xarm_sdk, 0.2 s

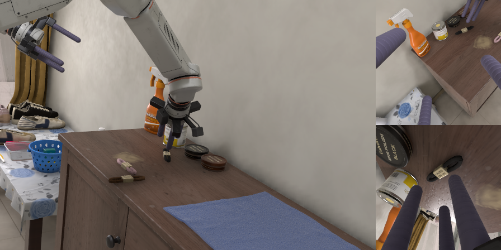R 767 41 869, 24 47 -85, -38 -76 -53, 44. L 556 356 1040, 76 -51 -40, -59 -80 -10, 116. Camera 6 -1045 1304, 58 77 -28, 81 -56 15
right.set_servo_cartesian([767.3, 41.2, 868.9, -147.8, -0.2, -26.8])
right.set_gripper_position(325)
left.set_servo_cartesian([555.9, 355.6, 1039.9, -166.1, -65.6, -48.8])
left.set_gripper_position(850)

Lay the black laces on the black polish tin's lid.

right.set_servo_cartesian([774.9, 52.8, 853.9, -147.9, -0.1, -27.3])
left.set_servo_cartesian([555.7, 355.7, 1039.9, -165.9, -65.6, -48.9])
